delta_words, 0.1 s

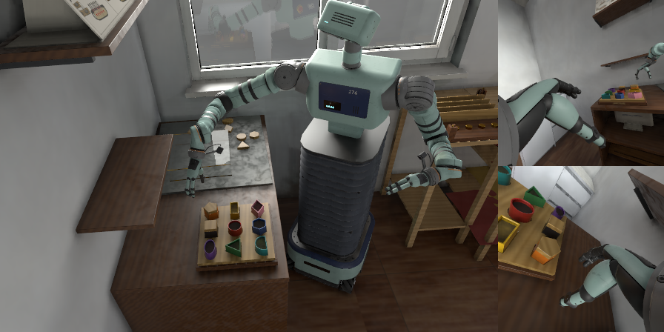R -246 888 976, 0 100 -1, -39 -1 -92, 70, tips 12 -2 104, 20 81 105, 5 80 105. L 441 842 879, -78 62 11, 52 53 67, 81, tips 13 10 103, 18 -89 104, 3 -90 105. Base. Camera 1005, -4 63 78, 100 6 0

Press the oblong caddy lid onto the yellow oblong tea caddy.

R left 38 up 4 away 48 cw 6 open 2t500500500i500500500m500501500 L right 0 tipaway 0 B500500500
